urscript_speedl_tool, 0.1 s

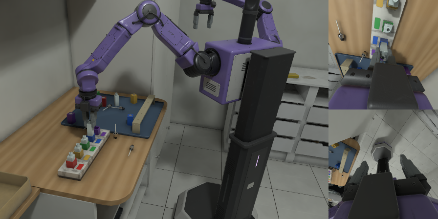R 242 285 1634, 0 100 0, 84 0 54, 94. L -270 588 974, 0 100 0, -99 0 16, 21. Base. Camera 704, 3 46 89, 100 -6 0

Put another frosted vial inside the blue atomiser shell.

speedl(in_tool([0.000, 0.000, 0.000, 0.00, 0.00, 0.00]), a=5) # right
rq_move(0) # right
speedl(in_tool([0.000, 0.001, 0.025, 0.00, 0.00, 0.00]), a=5) # left
rq_move(218) # left
set_base([0.000, 0.000, 0.00])
